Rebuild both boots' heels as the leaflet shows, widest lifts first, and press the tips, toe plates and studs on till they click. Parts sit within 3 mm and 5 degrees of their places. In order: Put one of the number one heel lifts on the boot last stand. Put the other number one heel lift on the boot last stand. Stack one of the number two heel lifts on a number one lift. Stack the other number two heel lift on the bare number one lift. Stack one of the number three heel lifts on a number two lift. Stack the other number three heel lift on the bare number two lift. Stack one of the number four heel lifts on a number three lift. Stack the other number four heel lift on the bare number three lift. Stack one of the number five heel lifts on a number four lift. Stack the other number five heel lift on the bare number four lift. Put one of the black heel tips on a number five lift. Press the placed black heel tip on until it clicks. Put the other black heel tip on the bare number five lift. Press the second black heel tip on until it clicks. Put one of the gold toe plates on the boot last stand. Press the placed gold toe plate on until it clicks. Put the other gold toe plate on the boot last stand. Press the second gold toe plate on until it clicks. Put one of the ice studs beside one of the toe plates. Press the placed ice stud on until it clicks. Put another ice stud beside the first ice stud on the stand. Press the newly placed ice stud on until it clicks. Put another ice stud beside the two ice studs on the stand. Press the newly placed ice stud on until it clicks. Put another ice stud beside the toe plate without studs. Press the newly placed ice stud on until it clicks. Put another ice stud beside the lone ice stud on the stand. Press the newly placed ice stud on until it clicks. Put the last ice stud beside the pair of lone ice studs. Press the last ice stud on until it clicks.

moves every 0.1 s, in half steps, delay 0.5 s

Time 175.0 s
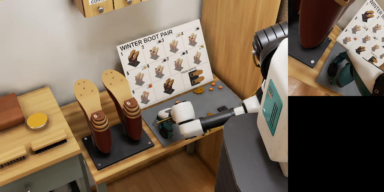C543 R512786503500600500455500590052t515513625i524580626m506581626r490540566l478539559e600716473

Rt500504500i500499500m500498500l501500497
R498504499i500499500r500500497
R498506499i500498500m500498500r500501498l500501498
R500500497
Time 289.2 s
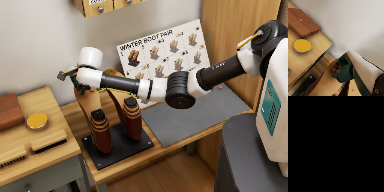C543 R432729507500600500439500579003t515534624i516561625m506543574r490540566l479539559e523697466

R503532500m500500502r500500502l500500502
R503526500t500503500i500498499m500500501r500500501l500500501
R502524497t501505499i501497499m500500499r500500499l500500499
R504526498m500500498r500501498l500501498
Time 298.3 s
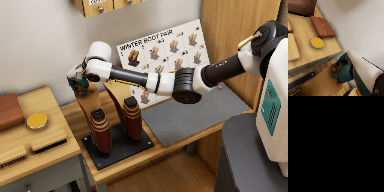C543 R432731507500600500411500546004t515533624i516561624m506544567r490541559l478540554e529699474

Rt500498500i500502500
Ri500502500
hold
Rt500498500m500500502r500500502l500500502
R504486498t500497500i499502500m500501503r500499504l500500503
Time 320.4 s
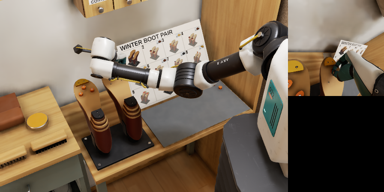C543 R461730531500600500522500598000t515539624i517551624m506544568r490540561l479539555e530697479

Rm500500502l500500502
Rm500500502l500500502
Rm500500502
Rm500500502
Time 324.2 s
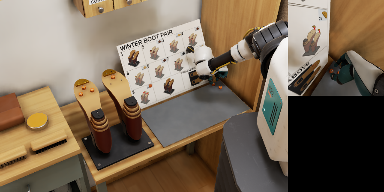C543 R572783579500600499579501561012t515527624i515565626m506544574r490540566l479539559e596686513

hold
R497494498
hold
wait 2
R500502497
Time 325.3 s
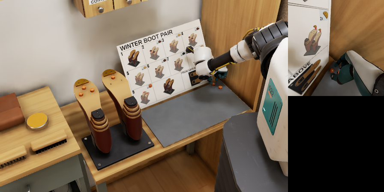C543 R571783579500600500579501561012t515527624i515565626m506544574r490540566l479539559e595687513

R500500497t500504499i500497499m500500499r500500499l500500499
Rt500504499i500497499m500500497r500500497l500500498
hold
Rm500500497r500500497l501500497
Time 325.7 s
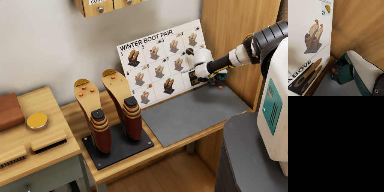C543 R571787579500600499579501561010t515528624i515564625m506544574r490540566l479539559e593692510

Ri500498500m500500497r500500497
Rm500500497l501501498
R501500496m500500497r500501498l500501498
R501502496
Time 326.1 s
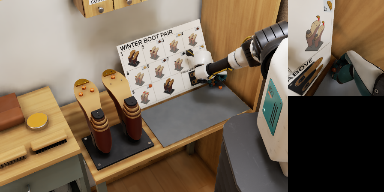C543 R571788579500600500579500561006t515531624i516560624m506544573r490540565l479539558e592692509

R501496496
R501488496
R500480497
R498474499t501504499i500497499r500501499
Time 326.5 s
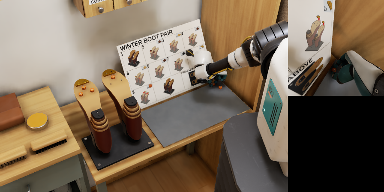C543 R571788579499600500579501561005t515531624i516559624m506544569r490540561l479540555e592692509

R498478496
R498484496
hold
R500492497
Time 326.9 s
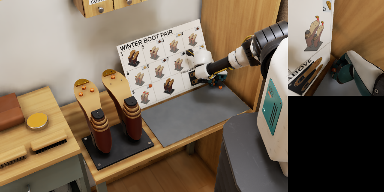C543 R571787579500600500579501561005t515531624i516560625m506544567r490541560l479540554e593692510

R500494497
hold
hold
R485486490501494498500
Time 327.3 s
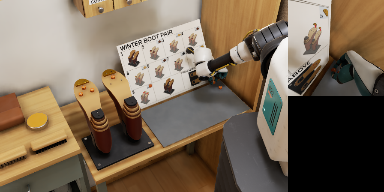C543 R571784579500600500579500561005t515532624i516559625m506544567r490542559l479540554e595687512

R465474483501488498500
R436462472500480500500
R410458462500470500500
R390452455500464500500
R384448453500462500500
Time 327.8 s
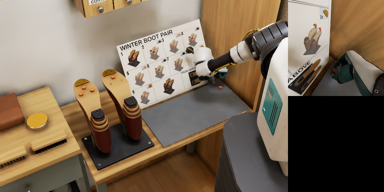C543 R571784579500600500579501561005t515532624i516559625m506544567r490542559l479540554e595687512

R378442454500460500500
R381440454500460500500
R383434455499458502500
R387430456499458502500
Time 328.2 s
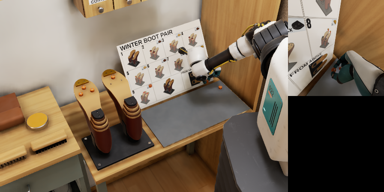C543 R560778574500600500570500571005t515532624i516559625m506544567r490542559l479540554e596682515

R390426455500458500500
R391422457500458500500
R394418456500456500500
R397414456500454500500
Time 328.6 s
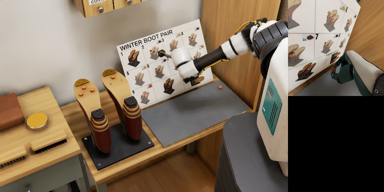C543 R536768565500600500549499587005t515532624i516559625m506544567r490542559l479540554e592681517

R402414450500454500500
R404414447499452502500
R405420440499448502500
R404426434500442500500
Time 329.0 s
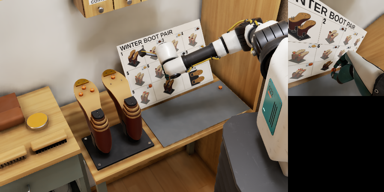C543 R511752555500600500517500598005t515532624i516559625m506544567r490542559l479540554e584681518

R408444426500442500500
R413460426502444501500
R433482436502456501500
R452496454500468500500
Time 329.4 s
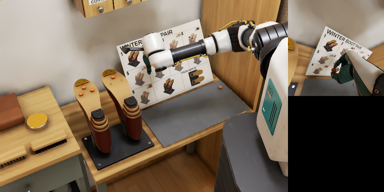C543 R492735545500600500484500599005t515532624i516559625m506544567r490542559l479540554e576683516

R476512473500482500500
R492520488
R500518497
R503508500
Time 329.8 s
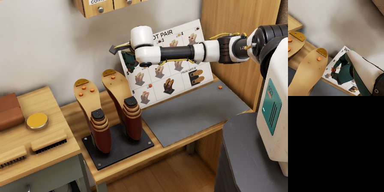C543 R476725533500600500452500588005t515532624i516559625m506544567r490542559l479540554e568693509

hold
hold
R500496497
hold
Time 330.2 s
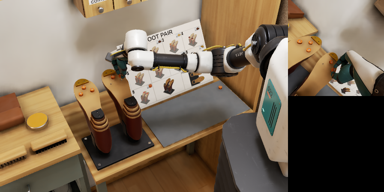C543 R469728527500600500439500579005t515532624i516559625m506544567r490542559l479540554e563699501

hold
hold
hold
R501498498
hold
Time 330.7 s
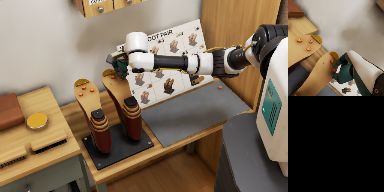C543 R469729527500600500439500579005t515532624i516559625m506544567r490542559l479540554e563699501

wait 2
R501500498
R501504498
R502506497
R502506497
R501506498
R501506498
hold
R500500497
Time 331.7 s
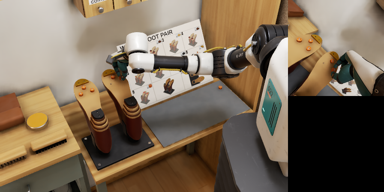C543 R469729527500600500439500579005t515532624i516559625m506544567r490542559l479540554e563699501

hold
hold
hold
Rt500502500i500498500
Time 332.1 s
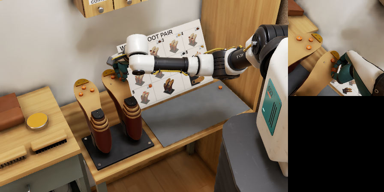C543 R469731527500600500439500579005t515532624i516559625m506544567r490542559l479540554e564700501

Rt500499500i500499500
Rt500498500i500502500
Rt500497500i500503500
Rt500498500
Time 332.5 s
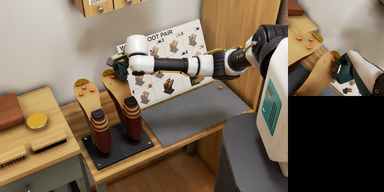C543 R469731527500600500439500579005t515532624i516559625m506544567r490542559l479540554e564700500

Rt500499500i499503500m500500501r500500501l500500501
Rt500499500i499503500m500499503r500500502l500499502
Rm500499504r499500503l500499504
R501492498i500502500m500499504r499500503l500499504
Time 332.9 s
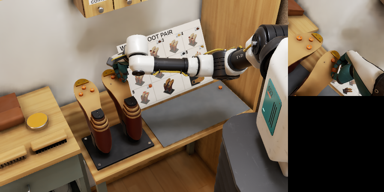C543 R469731527500600500439500579007t515530624i516561625m506544567r490542559l479540554e564700500

R501482498t500499501m500500502
R500478497m500500502r500500502
R500482497i500501500m500500502r500500502l501500501
hold
Rm500501502r500499501
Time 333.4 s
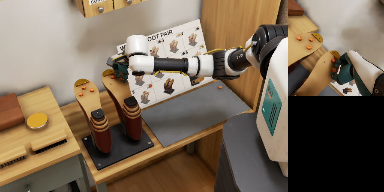C543 R469731527500600500439500579010t515529624i515564625m506543570r490542561l478540556e564700500

Rr500499501
Rt500506500i500497501r500499501
hold
Rt500506500i500496500
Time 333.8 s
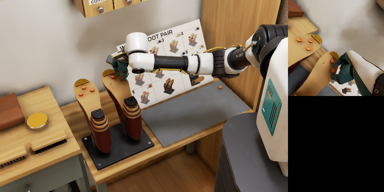C543 R469729527500600500439500579011t515528625i515566625m507543573r490541564l478539559e563699502

Rt500506500i500493500
Ri500493500
Ri501494500
Rt500505498i501495498m500500499
Rt500501500i500498500m499500500
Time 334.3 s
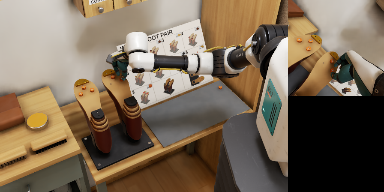C543 R469729527500600500439500579006t515532625i515564626m507544575r490540566l479539559e563699502

R501502498
R501510498
R501518498
R501526496
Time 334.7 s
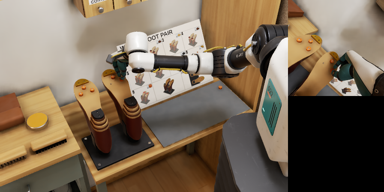C543 R469728527500600500439500579000t515537625i516557626m507544575r490540566l479539559e563699502

R502534497m501500500
R501538498t501499500i500500499
R501540498
hold
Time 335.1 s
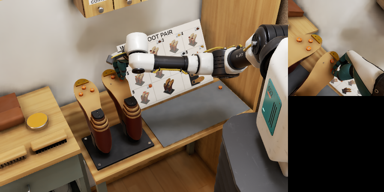C543 R469730527500600500439500579000t515538625i516556626m506544574r490540566l479539559e564700501

R502528501
R502512501t502501500i501496499
R501494498t502505499i501492498m500500498r500500498l500500499
R501476498i501493498m500500497r500500497l500500498
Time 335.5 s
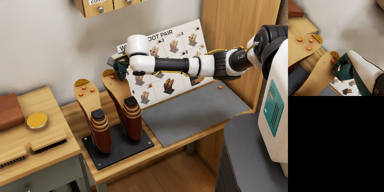C543 R469730527498600502439498579000t514539624i516557626m506544574r490540566l479539559e563701500

R501466496t501507498i501493498m500500497l500500497
R502468494t500498501i500504501m500500502r500500502l500500501
R502478494r500500502
R502488497
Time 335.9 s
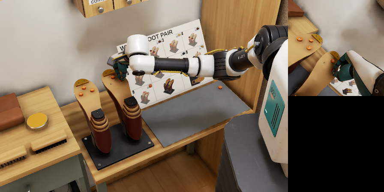C543 R469730527500600500439499579000t515538624i516556625m507544574r490540566l479539559e563700501

Rr500500501
Ri499500500
hold
R502496497501500498500t500493500i499506500
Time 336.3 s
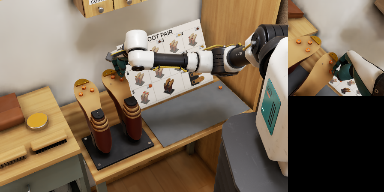C543 R469726527500600500439500579000t515540624i517554625m507544573r490540564l478539558e563698503

R515492497509498489500t500489500i499510500
R535490497520494478500
R566506507524496470500
R593528515525500469500t500498500
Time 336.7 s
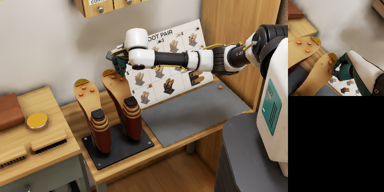C543 R469725527500600500439500579000t515538625i517556625m507544575r490540566l478539559e563697503

R604550527525510466500
R603564534521518468500
R601576540512524479500
R599578543505526491500
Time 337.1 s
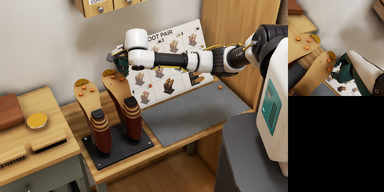C543 R473724527507600507438499578010t515529625i515564625m507544575r490540566l478539559e563699502

R598580547502526497500
R597580549501526498500
R597576549500526500500
R598572550500524500500
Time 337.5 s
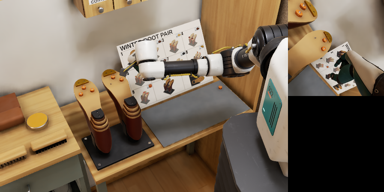C543 R493733533529593521442500581013t515527625i515566625m507544575r490540566l478539559e573700503

R601570553500520500500
R603566551500516500500
R608562553500512500500
R610556552502508501500
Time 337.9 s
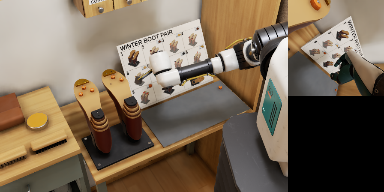C543 R515752544537591516459500591013t515527625i515566625m507544575r490540566l478539559e589692510

R614546550502502501500
R617540550500496500500
R618532548500490500500
R613526541500486500500
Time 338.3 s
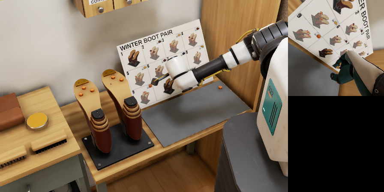C543 R533765553539591512471500596013t515527625i515566625m507544575r490540566l478539559e596686513

R596518533500484500500
R569512522500484500500
R540512511
R514514501
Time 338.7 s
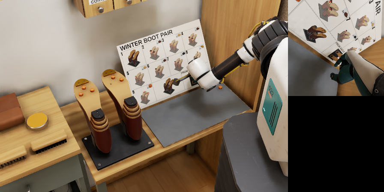C543 R556776564539591511473500596013t515527625i515566625m507544575r490540566l478539559e604679515

R501512498
R497506498
hold
hold
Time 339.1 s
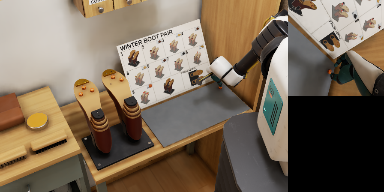C543 R577781572538591515462500593013t515527625i515566625m507544575r490540566l478539559e612674514

R500496497
hold
hold
hold
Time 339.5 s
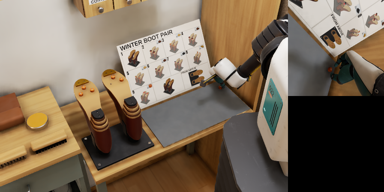C543 R578784573538591515462500593013t515527625i515566625m507544575r490540566l478539559e613677512

hold
R497494498
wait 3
R498502499
R497510498
R497516498
